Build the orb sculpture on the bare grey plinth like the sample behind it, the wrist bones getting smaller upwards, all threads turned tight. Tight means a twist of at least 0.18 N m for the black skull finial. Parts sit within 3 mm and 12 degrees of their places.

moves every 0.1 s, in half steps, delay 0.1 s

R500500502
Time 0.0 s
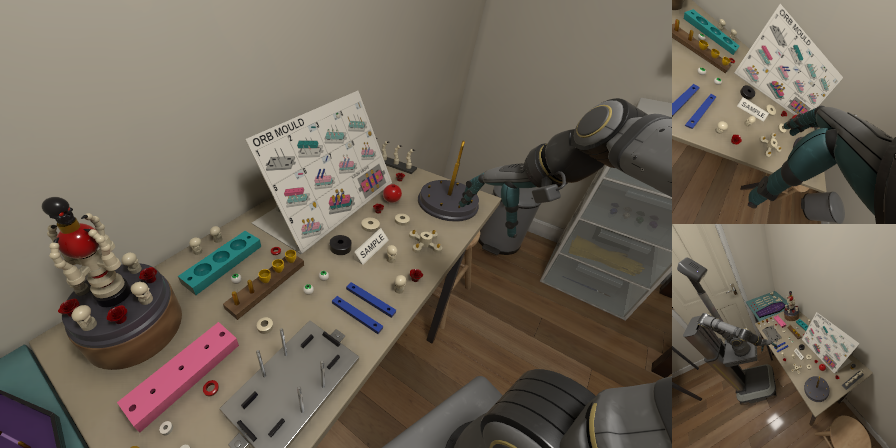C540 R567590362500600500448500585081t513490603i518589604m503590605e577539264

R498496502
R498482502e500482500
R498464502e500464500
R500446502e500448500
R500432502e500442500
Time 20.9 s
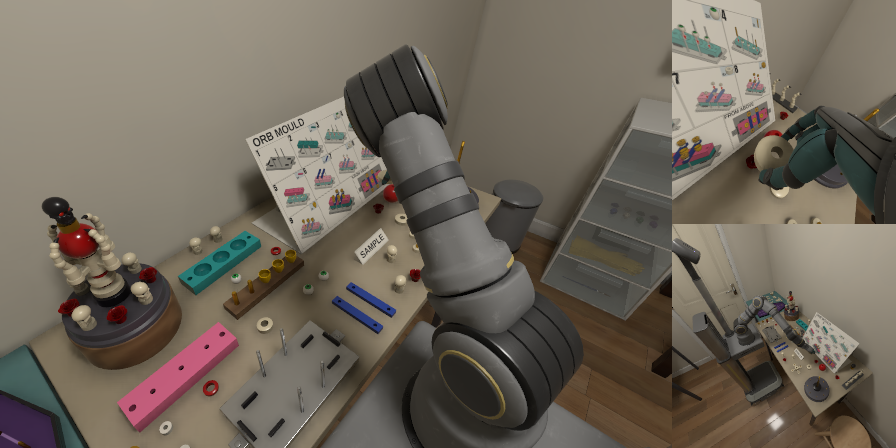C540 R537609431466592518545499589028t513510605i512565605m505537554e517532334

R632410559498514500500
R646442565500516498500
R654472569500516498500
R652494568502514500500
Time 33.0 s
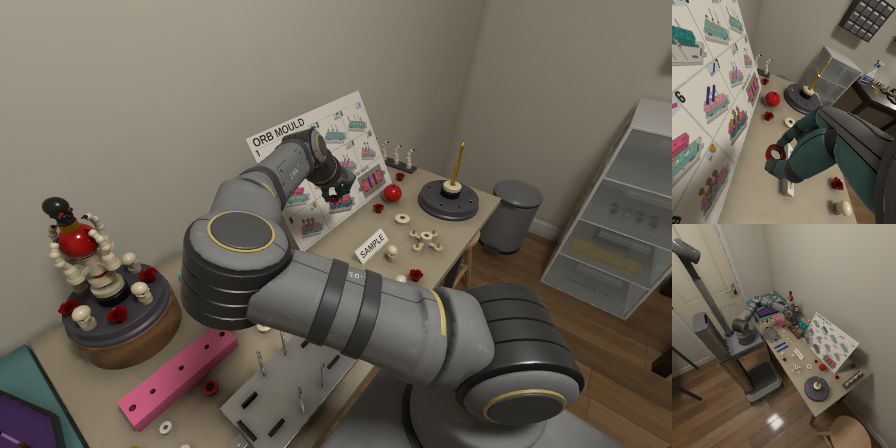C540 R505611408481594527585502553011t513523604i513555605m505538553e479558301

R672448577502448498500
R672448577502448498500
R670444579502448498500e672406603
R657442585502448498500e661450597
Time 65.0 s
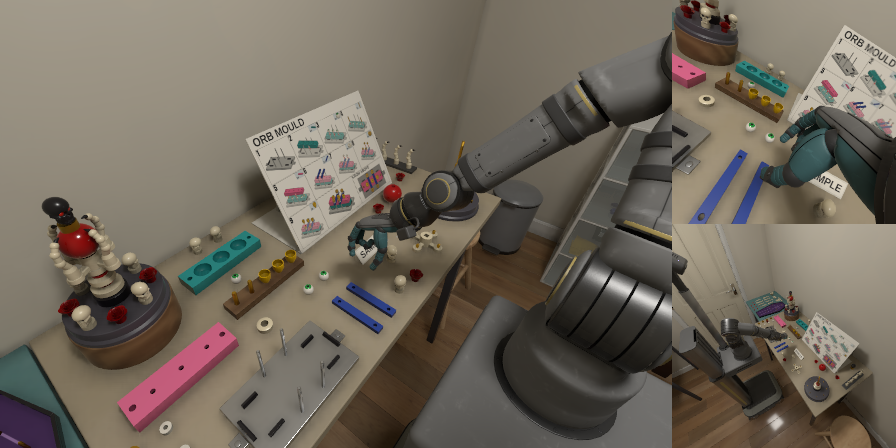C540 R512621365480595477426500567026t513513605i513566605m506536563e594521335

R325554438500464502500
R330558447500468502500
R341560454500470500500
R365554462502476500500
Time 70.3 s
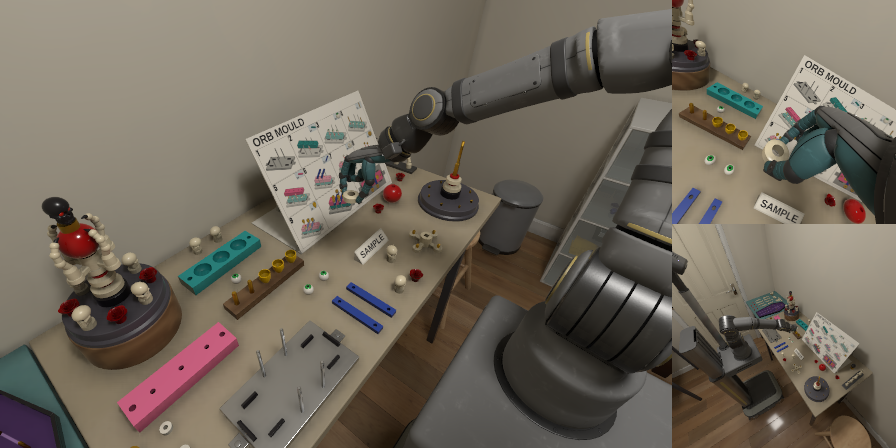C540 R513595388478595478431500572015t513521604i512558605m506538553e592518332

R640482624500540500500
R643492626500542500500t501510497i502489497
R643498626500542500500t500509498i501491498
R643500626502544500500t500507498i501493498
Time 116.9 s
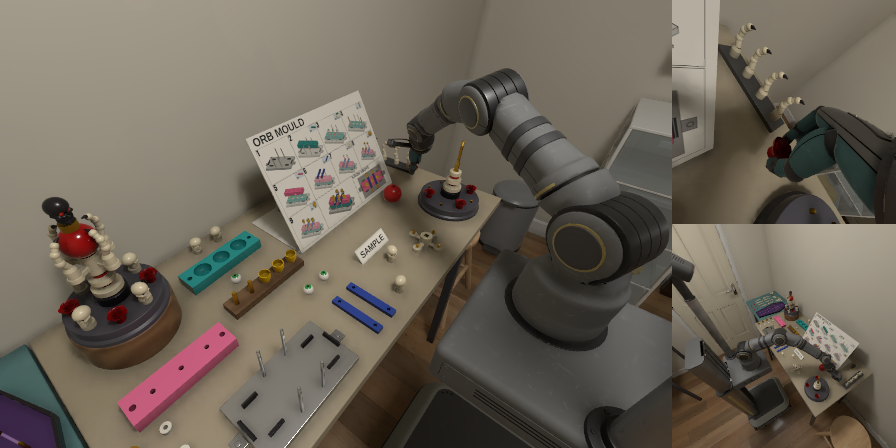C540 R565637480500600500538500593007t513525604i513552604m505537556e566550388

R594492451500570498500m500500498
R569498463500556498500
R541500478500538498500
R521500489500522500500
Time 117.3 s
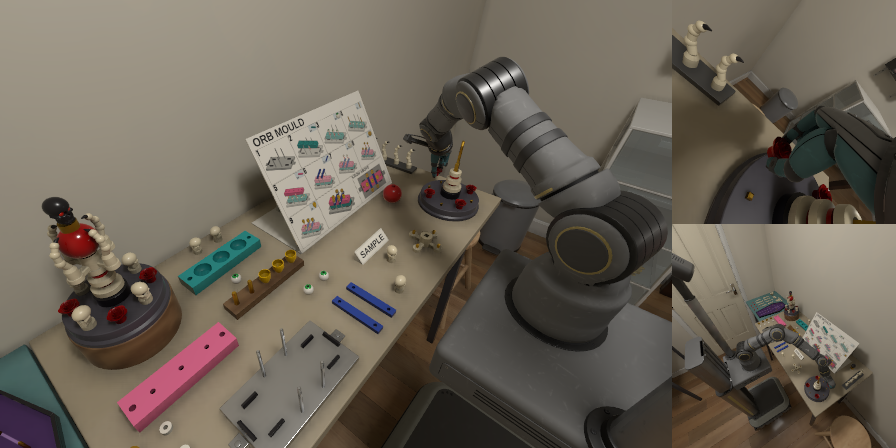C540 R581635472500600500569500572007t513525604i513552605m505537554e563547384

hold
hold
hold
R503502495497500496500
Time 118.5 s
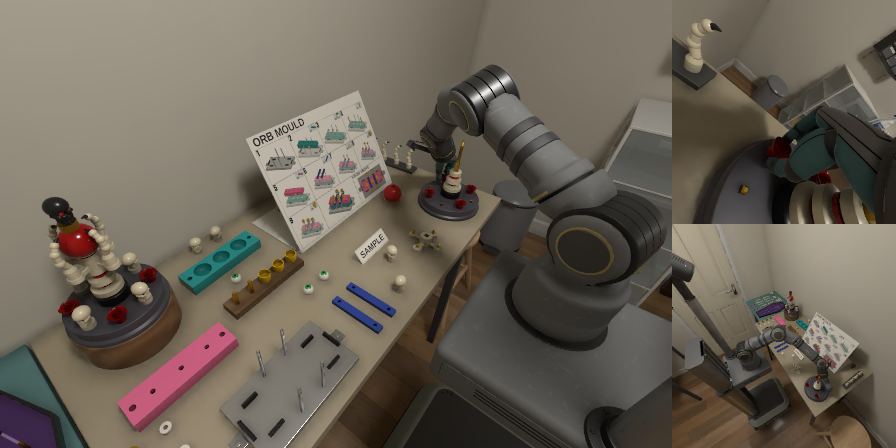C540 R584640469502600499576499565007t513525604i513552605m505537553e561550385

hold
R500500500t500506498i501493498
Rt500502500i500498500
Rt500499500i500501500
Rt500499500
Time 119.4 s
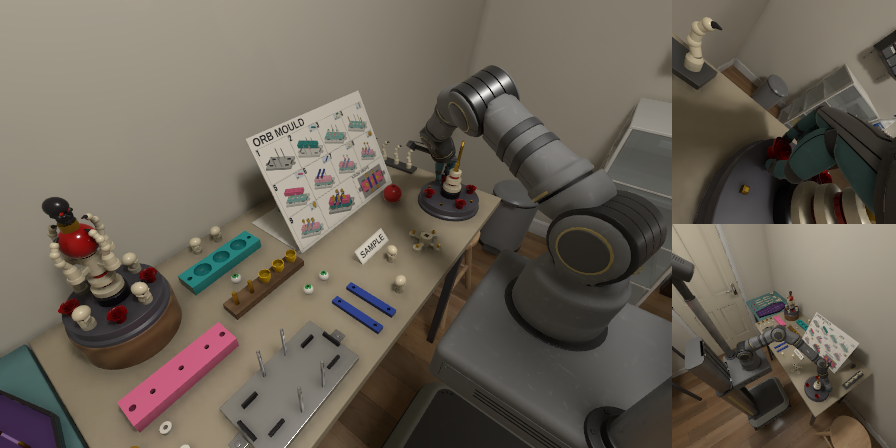C540 R584640469502600499576499565011t513523604i513555605m505537553e561550385

Rm500499506
Ri500507500m500499506
Rm500500505
hold
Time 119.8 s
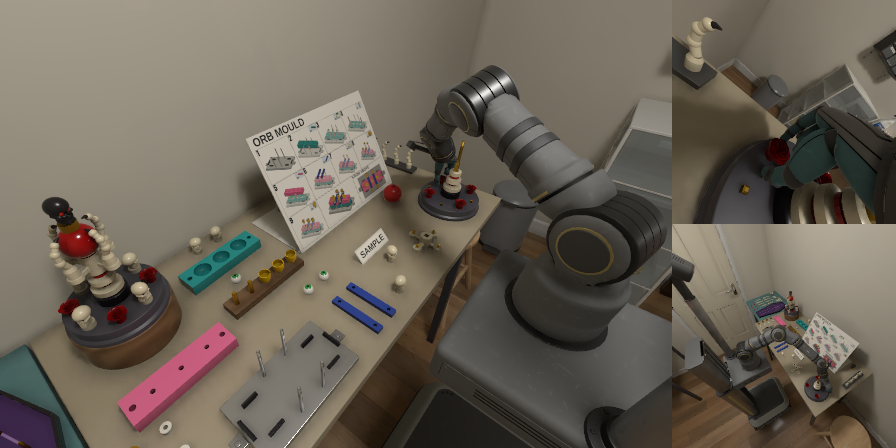C540 R584640469502600499576499565026t513513604i513566605m505536559e561550385

R500496500t500499501m500501502
R500476498
R491450497500494498500i500501500
R462424488498478498500
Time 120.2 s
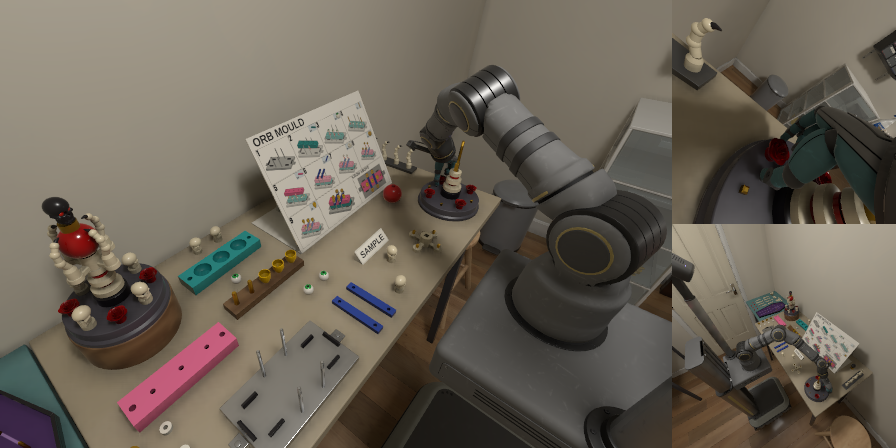C540 R584639469502600499576499565028t513511604i513567605m505536562e561550385

R428408477495458497500
R391400464495440495500
R372398457495428493500
R361396453495422493500
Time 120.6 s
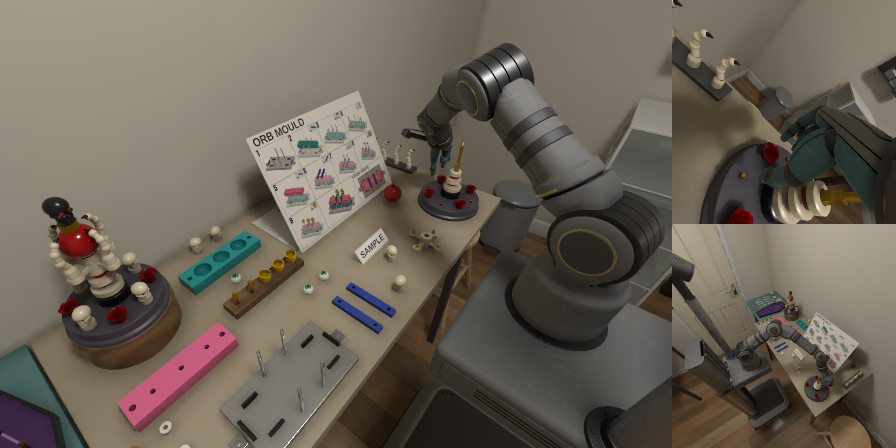C540 R575627467503600498563499577028t513511605i513568605m505537562e561539378

R357396451495418493500
R357396451497418492500
R357396451497418490500
R357396451498418490500
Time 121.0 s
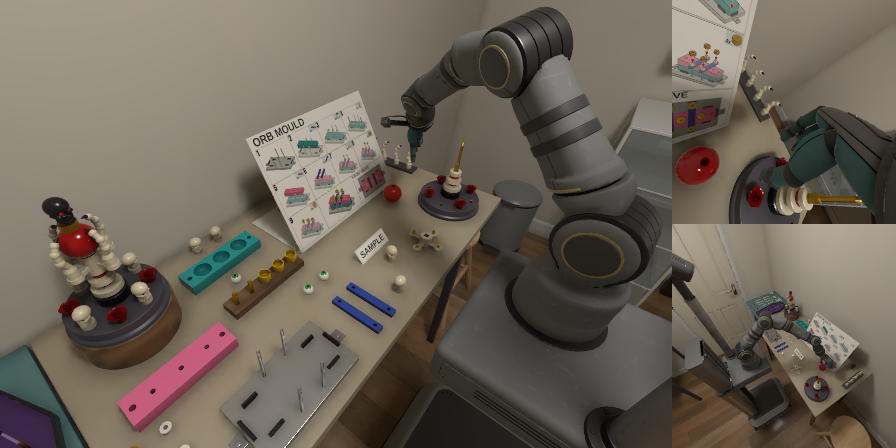C540 R553611459508600499525499597028t513511605i513568605m505537562e563527366

R359396451498420490500
R365402452501424492500
R378410456501430494500
R402428467501444496500
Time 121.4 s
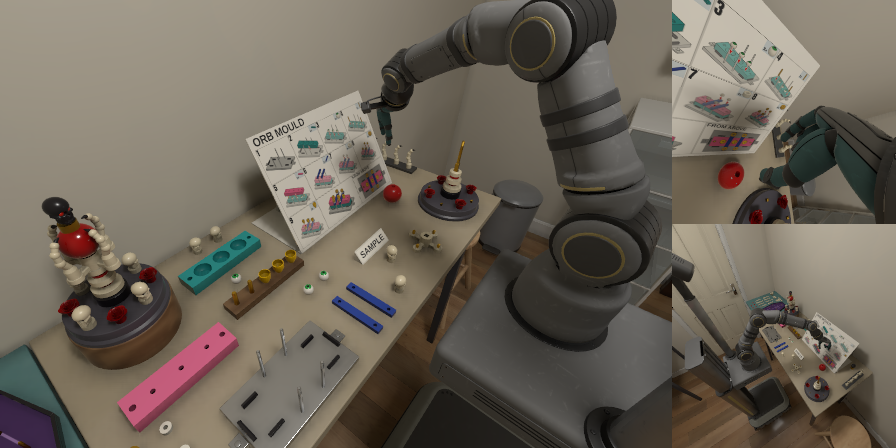C540 R531594451514599503482500598028t513511605i513568605m505537562e567521360

R427446475501458496500
R457468486500474498500
R479484493
hold
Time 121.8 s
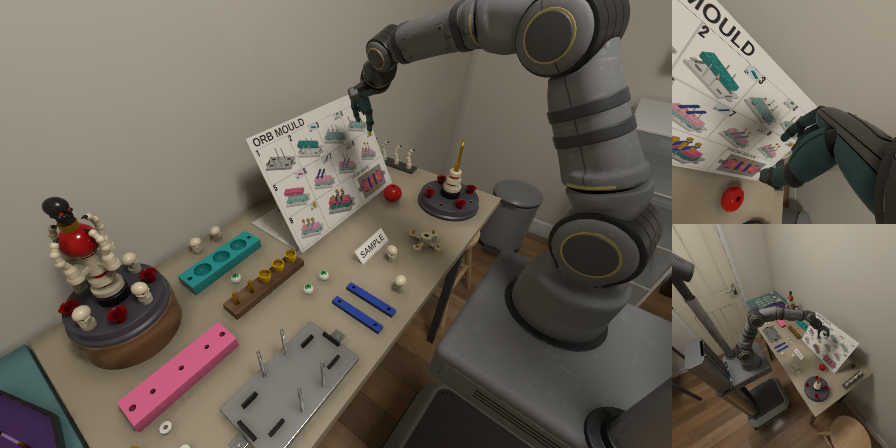C540 R518585447515599508456500590028t513511605i513568605m505537562e569520358

hold
hold
hold
B501504500
B505514500
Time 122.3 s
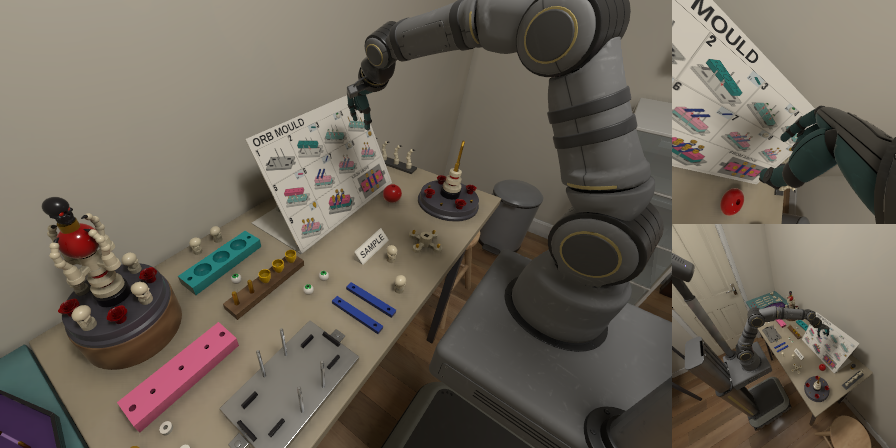C540 R517584446515599508454500589028t513511605i513568605m505537562e569520359

B510529501
B516543501
B519553501
B520557501
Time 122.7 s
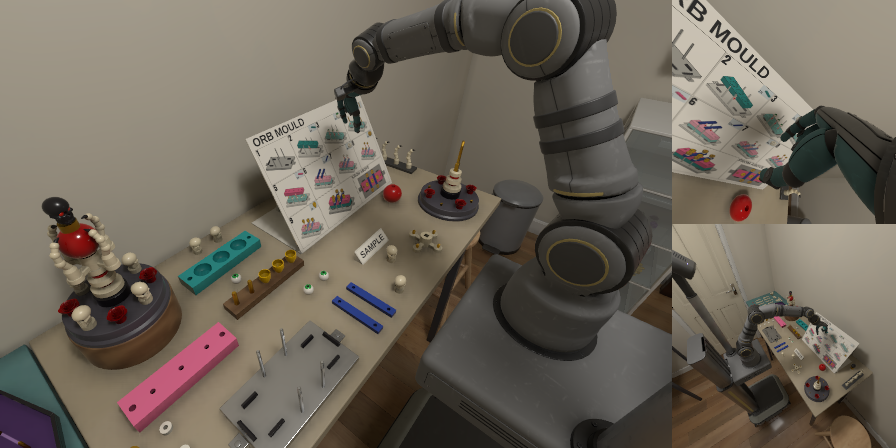C540 R508584441514599507454500589028t513511605i513568605m505537562e560520353

B519555501
B518549501
B514538500
B509524500
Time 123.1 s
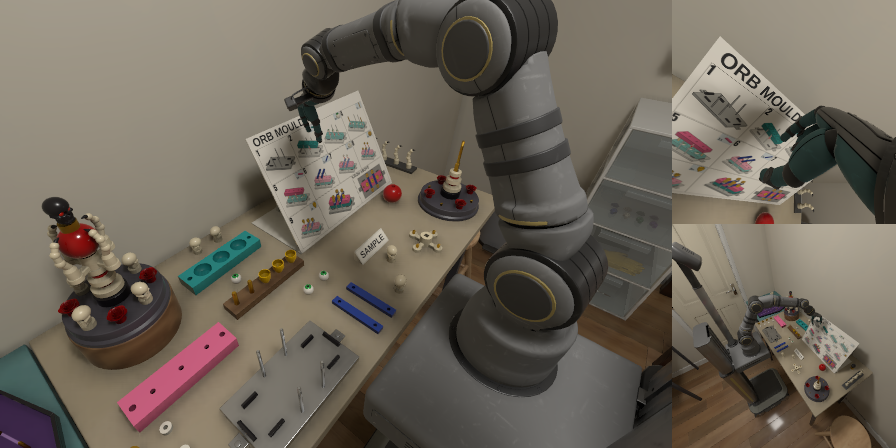C540 R487584429515599508454500589028t513511605i513568605m505537562e539520341

hold
hold
hold
hold
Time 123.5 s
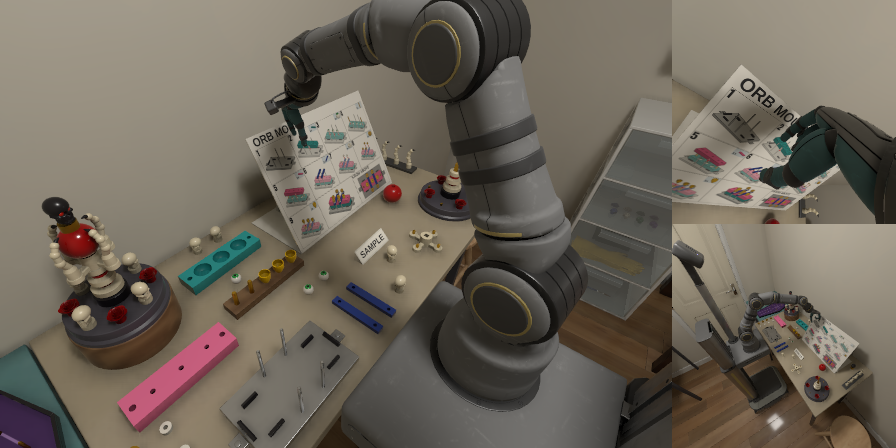C540 R481584426515599508454500589028t513511605i513568605m505537562e533520338

hold
hold
hold
R495508481500496500500
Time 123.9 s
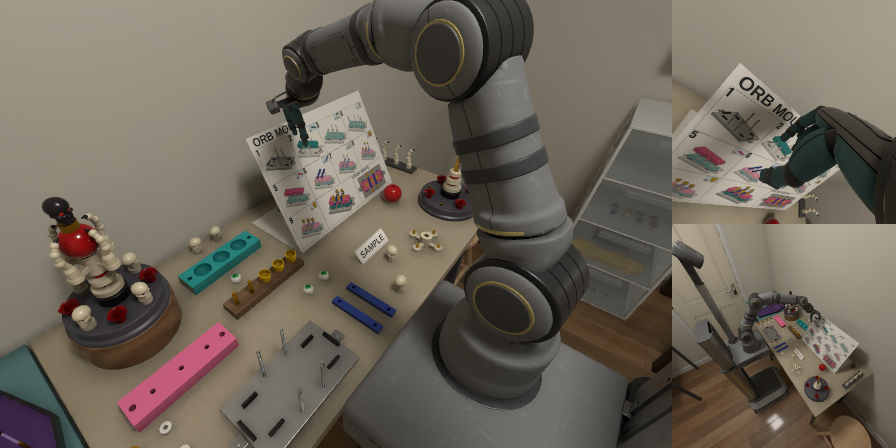C540 R481584426515599508454500589028t513511605i513568605m505537562e534520338

R487518455500488500500
R472534421502478498500
R458548395502466498500
R437564380503452495500
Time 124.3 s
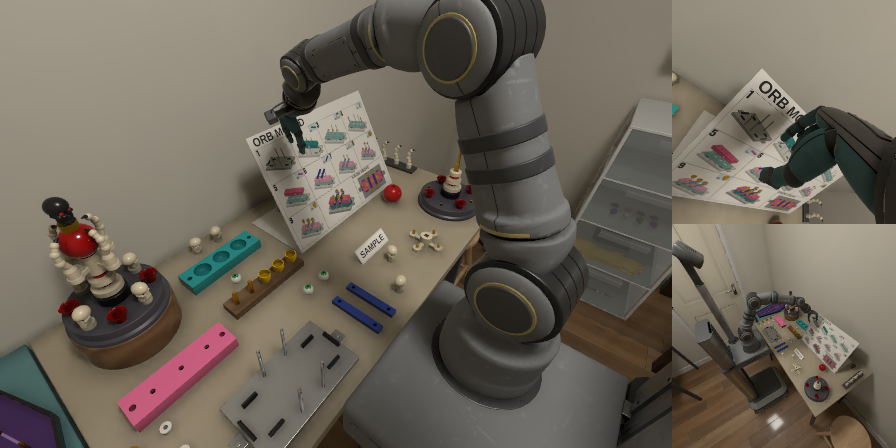C540 R479587419515599509448500585028t513511605i513568605m505537562e534518336

R420574377503440495500
R406580389505430493500
R397580407505424495500
R392580428507420495500
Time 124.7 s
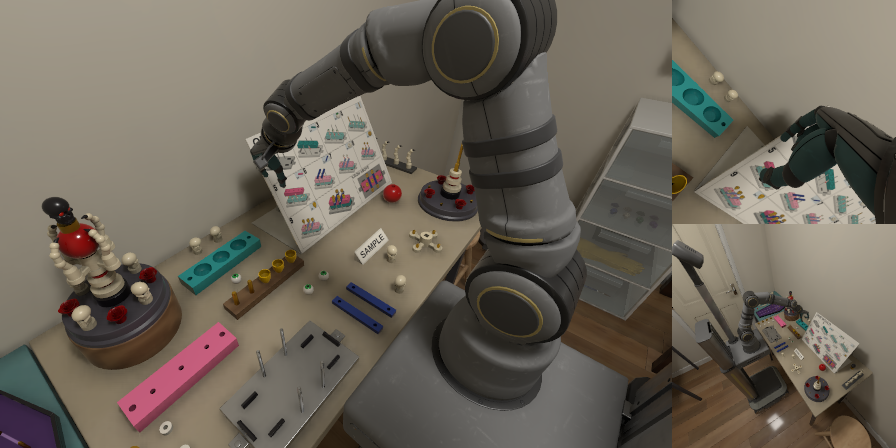C540 R467598400514598516424500565028t513511605i513568605m505537562e534516331

R387580449508420497500
R380580470508420497500
R371582488508420499500
R362584509506424501500
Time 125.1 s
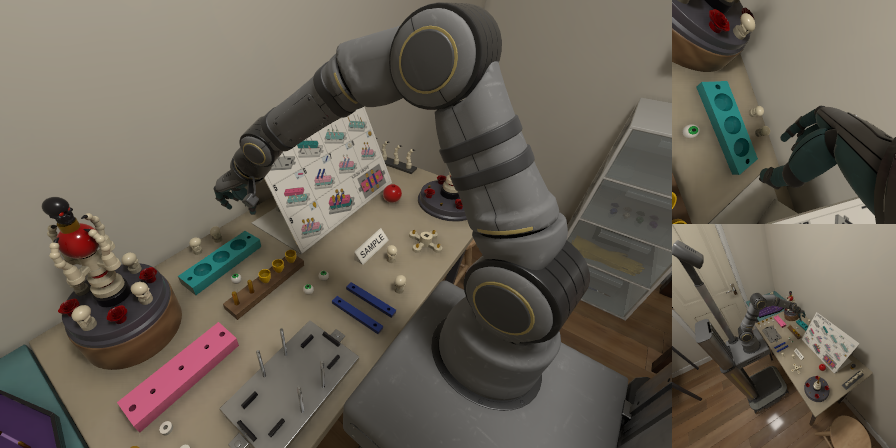C540 R448611392508596525404501526028t513511605i513568605m505537562e529522339

R359584530507428503500
R366578551505440503500
R382570563505454503500
R410556562505468503500
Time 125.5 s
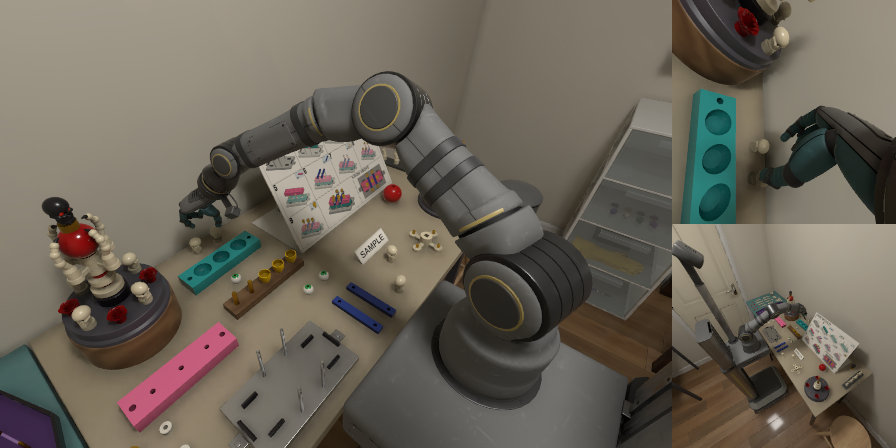C540 R426624396497596529401501488028t513511605i513568605m505537562e521544358

R439544552503480504500
R469528535502488502500
hold
hold
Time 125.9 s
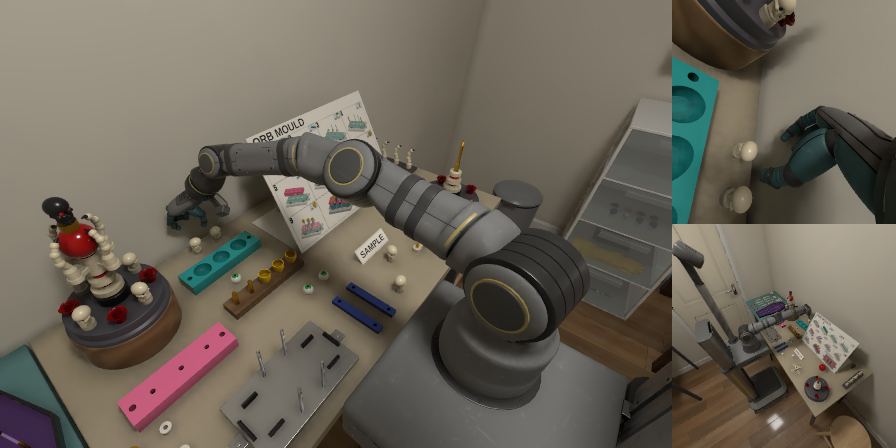C540 R416630403493595530403500477028t513511605i513568605m505537562e511568359

hold
hold
hold
R502506498500514500500t500501500i500499501
R501516492500528500500
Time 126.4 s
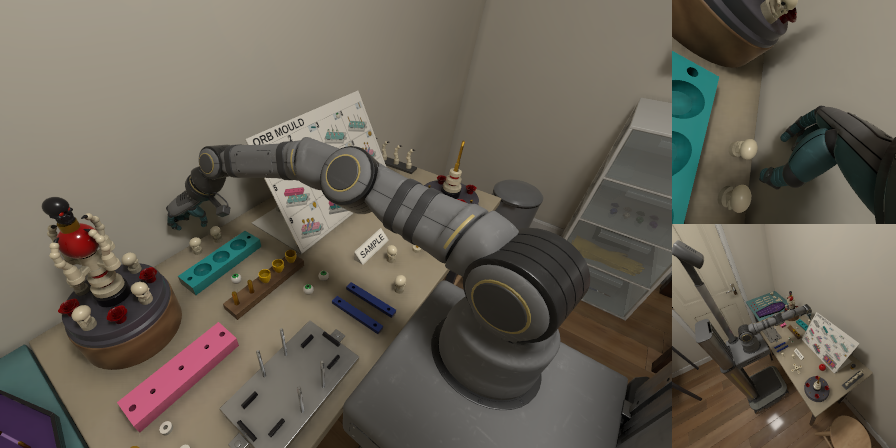C540 R415631403493595530403500476028t513511605i513568605m505537562e509571359

R502532488500542500500i500499500
R502546486500548500500
R502554490500538500500
R501552494
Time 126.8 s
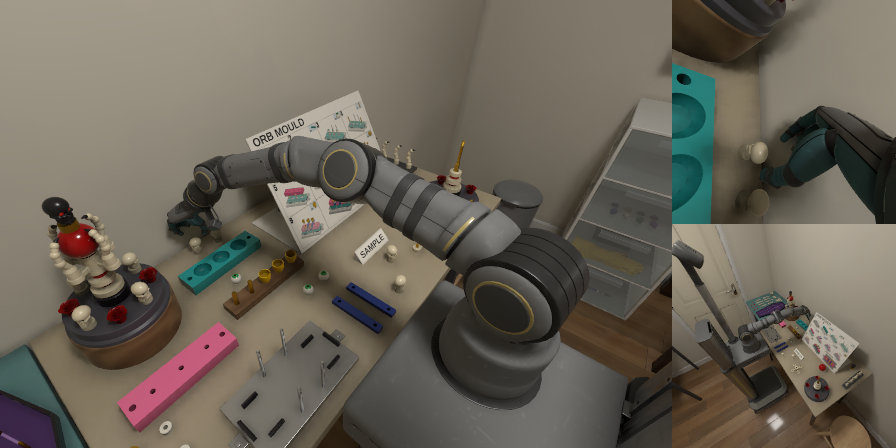C540 R416636402499595531400500497027t513512605i513566605m505537562e509567357

R502536498
R500520500
hold
hold
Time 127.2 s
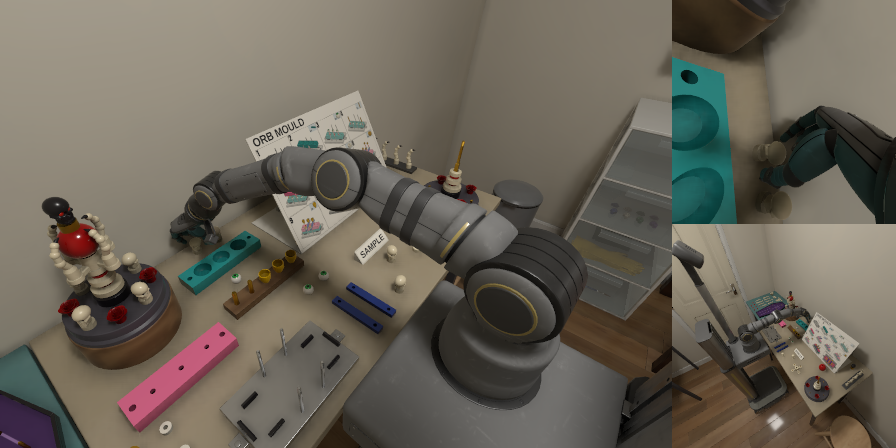C540 R416642401501595531400500504027t513512605i513567605m505537562e507568355

R502500500
hold
hold
hold
Rt500506500i500495500
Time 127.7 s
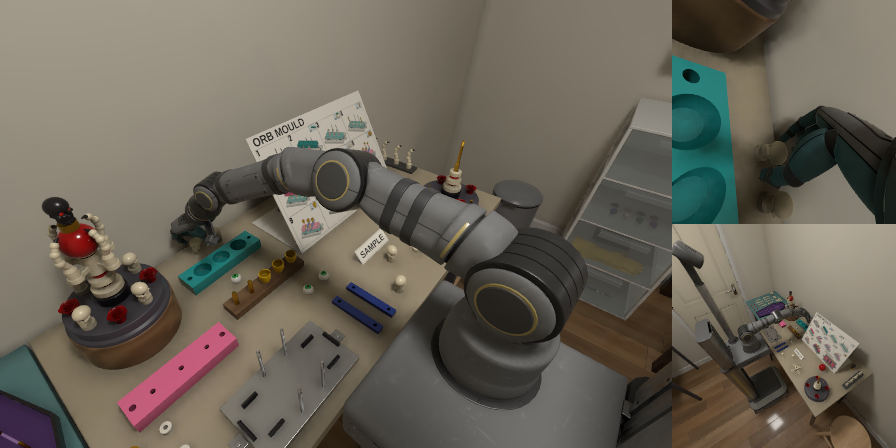C540 R416642401501595531400500504027t513512605i513567605m505537562e507568355

Rt500511500i500489500
Rt500512500i500488500
Rt500506500i500493500
Rt500505499i500495499m500500499
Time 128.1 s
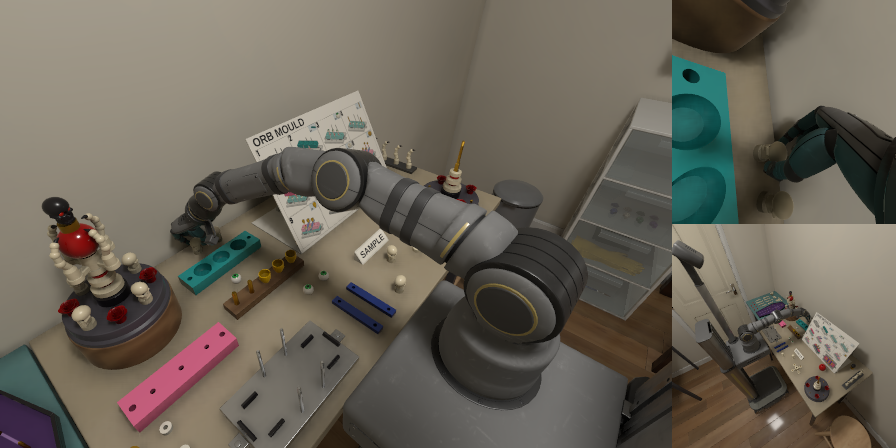C540 R416642401501595531400500504013t513522605i513557605m505537562e507568355

Rt501509498i501492498m500500497
Rt501512496i502489496
Ri502490497m500500497
R502486500t501512497i502488497m500500497
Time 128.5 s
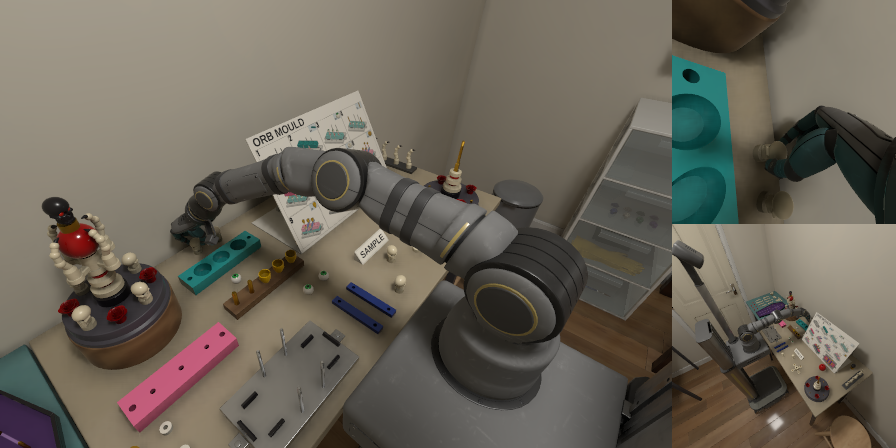C540 R416642401501595531400500504010t513523604i513555605m506537560e507568355

R506466499
R524438496500504502500m500500497
R553416492500508502500
R587400487500512500500
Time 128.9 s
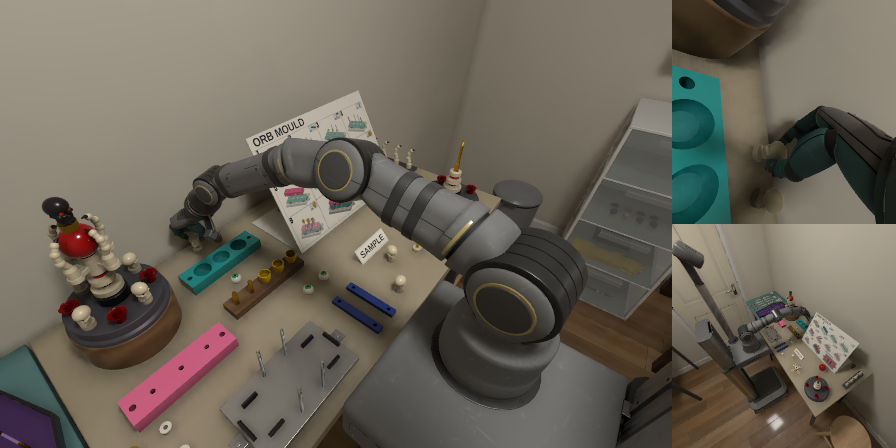C540 R417637401501595531400500504010t513523604i513555605m506537556e508564355

R615390482500516500500m500500498
R633388484498520498500
R644390486498524498500
R651396493498526498500m500501498
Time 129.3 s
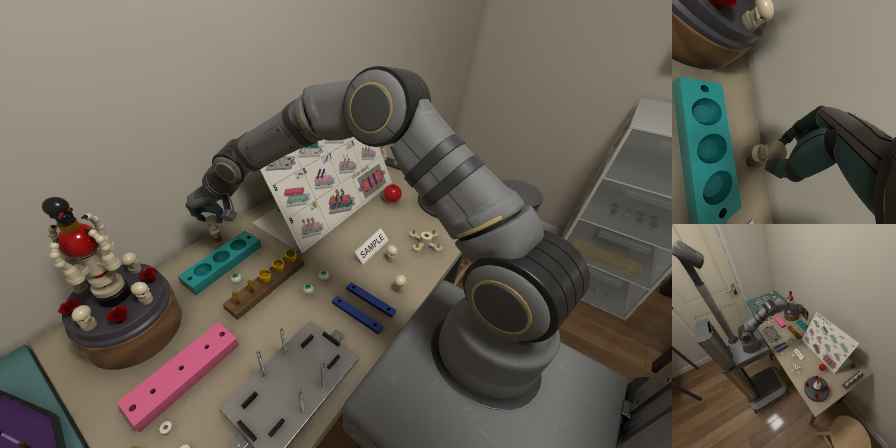C540 R434620398503595531401499513010t513523604i513555605m506537554e518540352

R656406500500530498500
R660418512500534498500
R665432521500538498500
R667446531498542498500
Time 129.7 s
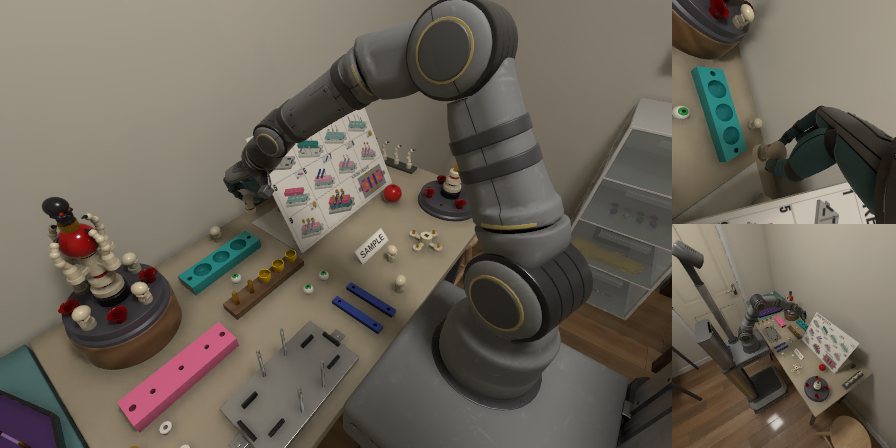C540 R458605398508595530404499528011t513523604i513555605m506538553e533521342

R670460543498546498500
R670474551498548498500
R669486559500550498500
R668492563500552498500
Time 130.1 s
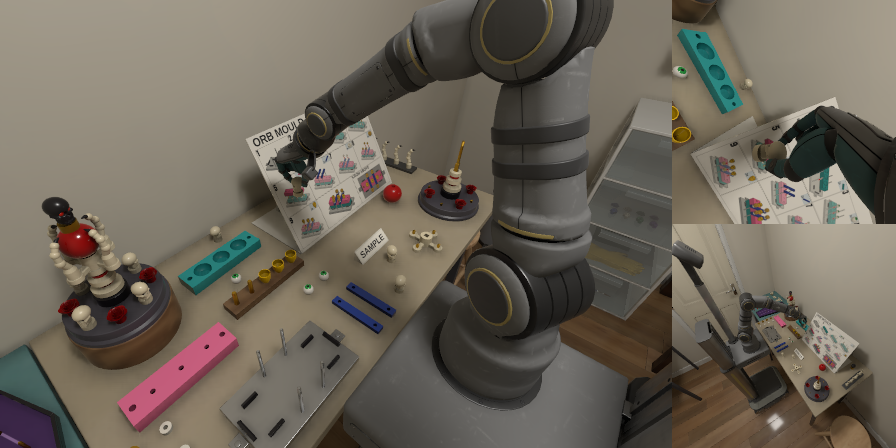C540 R485599405515595527414499551011t513523604i513555605m506538553e545514332

R668496567500552498500
R666500570500552500500
R667504572500552500500
R663510576500552500500
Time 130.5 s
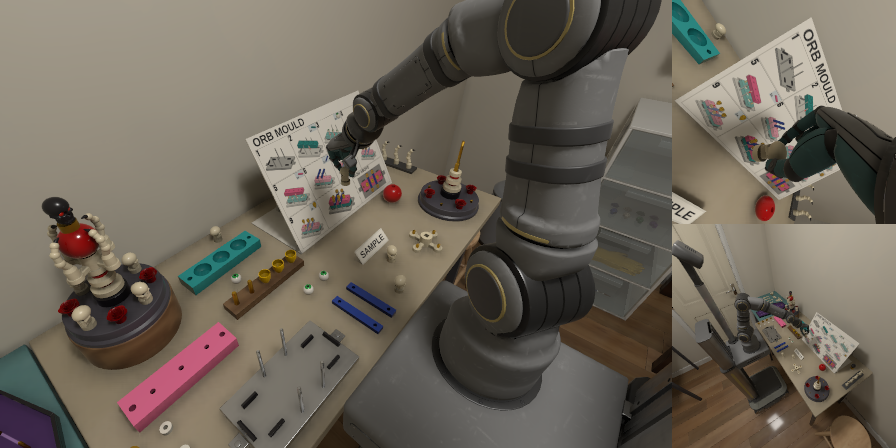C540 R511599415522595521431500573011t513523604i513555605m506538553e550512328

R660518581500550498500
R655530587500546498500
R648542595500542498500
R639554600500540500500
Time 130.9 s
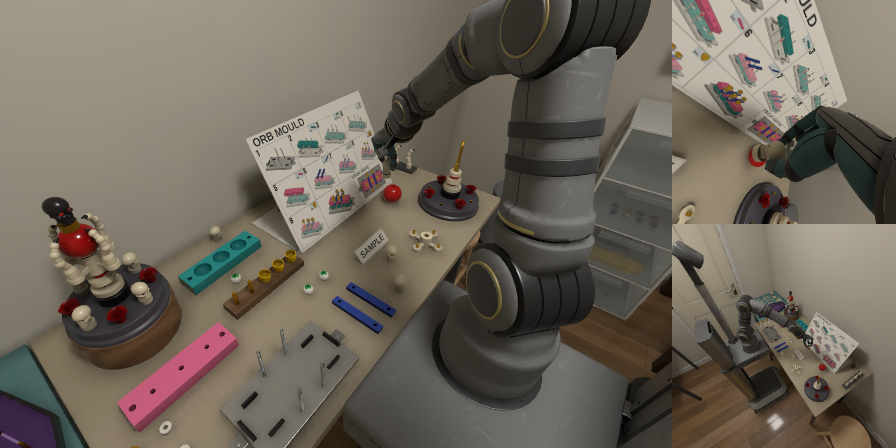C540 R536602427527595514453500588011t513523604i513555605m506538553e551513333

R630566606500536500500t502512497
R620576611500532500500
R609586615502528498500
R598592610502524498500
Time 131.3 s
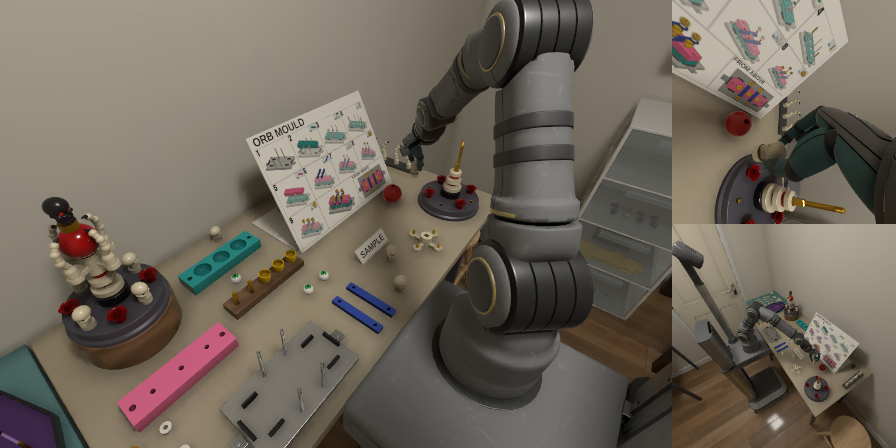C540 R556612443529595508471501596011t513523604i513555605m506538553e553521348

R583590605502520498500
R566578587502516500500
R549560569502512500500
R531540546
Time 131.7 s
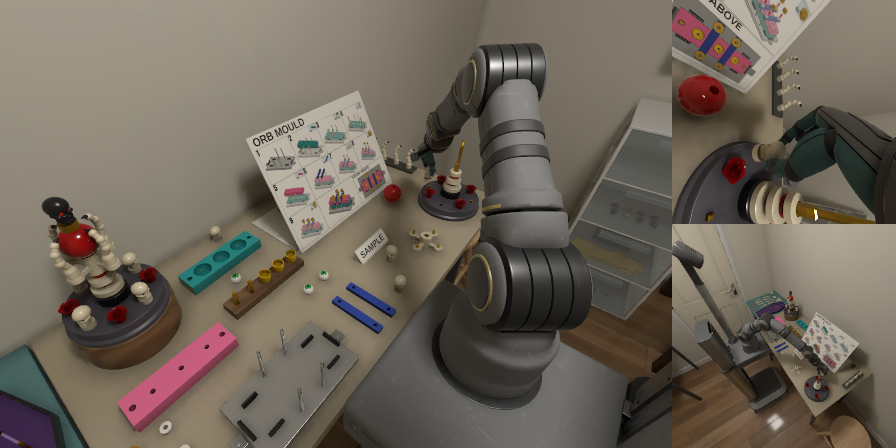C540 R570626459530595505482501598011t513523604i513555605m506538553e557536365

R516522526
hold
hold
hold
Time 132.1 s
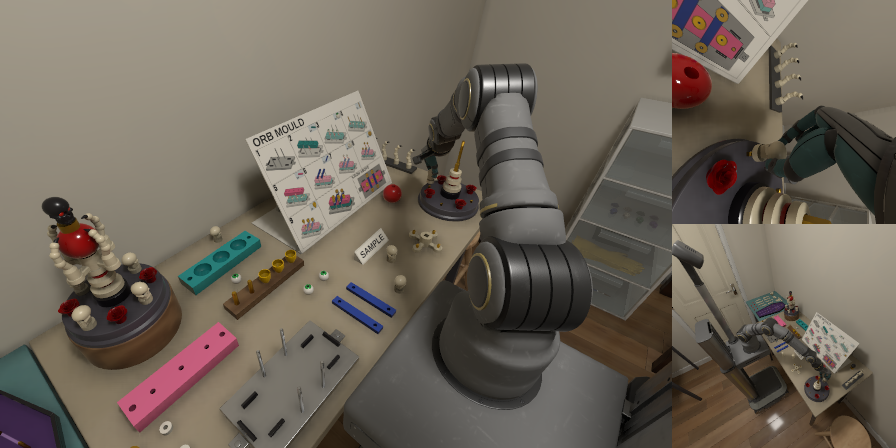C540 R573629464530595505484500599011t513523604i513555605m506538553e558543369

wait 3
R498500500
hold
hold
R500502498504498499500
R501506496508496499500
R501514496
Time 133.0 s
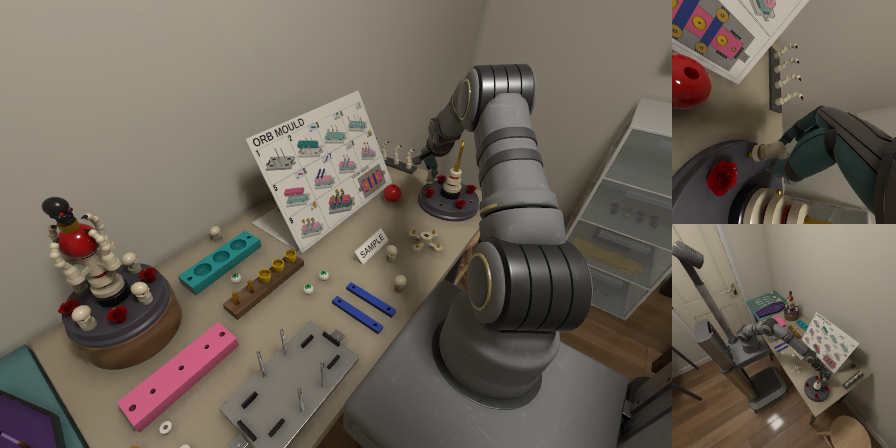C540 R573630464530595506483499599011t513523604i513555605m506538553e558543369

R499520496504496499500
R500524498
R498524498
R500518500
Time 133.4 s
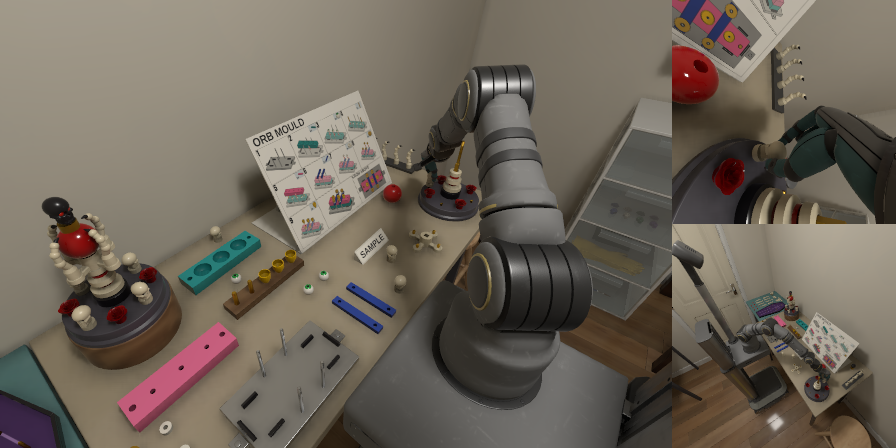C540 R573633463531595509482497598011t513523604i513555605m506538553e558544369

hold
hold
hold
Rt502509498i501491498
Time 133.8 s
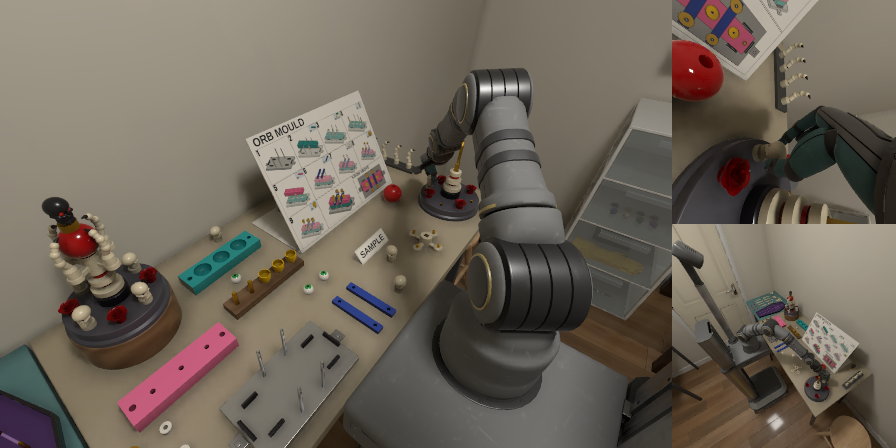C540 R573635463531595509481497598011t513523604i513555605m506538553e558545370

Rt500503499i500497499
Rt500499500i500501500
Rt500499500i500501500
Rt500498500i500502500
Rt500498500i500502500
Rt500494500i500506500m500500501
Rt500492500i500508500m500499505
Ri500506500m500498506
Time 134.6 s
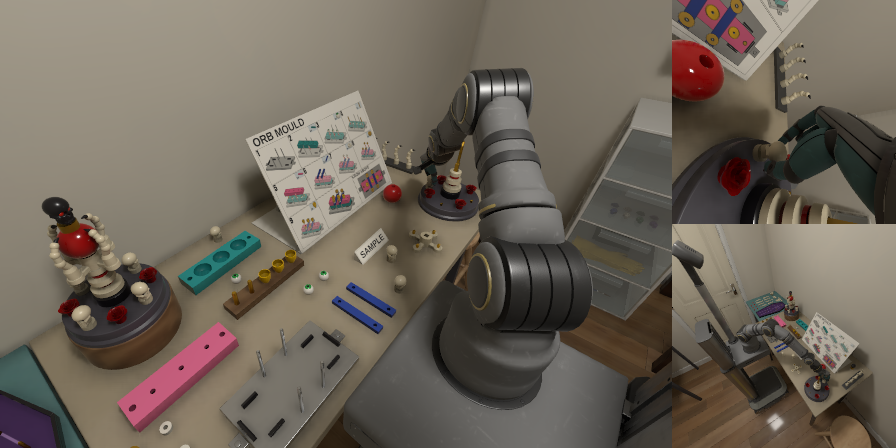C540 R573635463531595509481497598016t513520605i513559605m506538553e558545370

Rm500499506
Rm500500505
hold
R498494500m500500503
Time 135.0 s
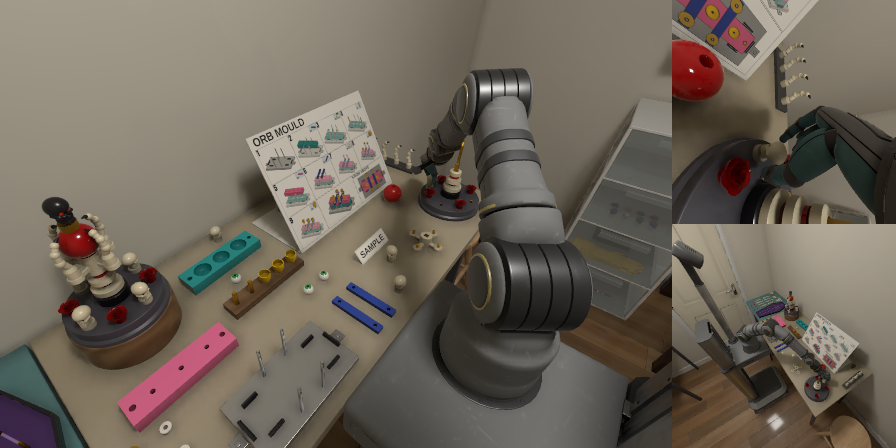C540 R573635463531595509481497598025t513513605i513565605m506536560e558545370

R498474498
R493450493
R471424470500500502500
R443408442499500504500
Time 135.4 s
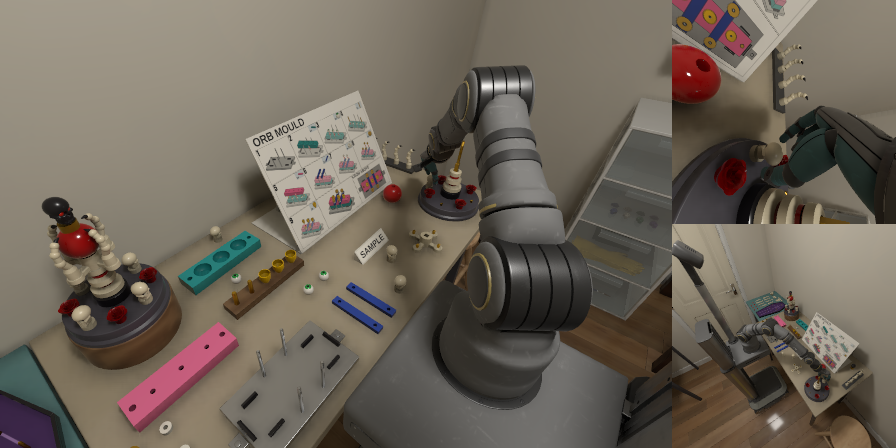C540 R573632463531595509481497598025t513513605i513565605m506536562e558543369

R416398416497500509500
R400396400498500510500e460396399
R390398391496502513500
R382402389496502513500
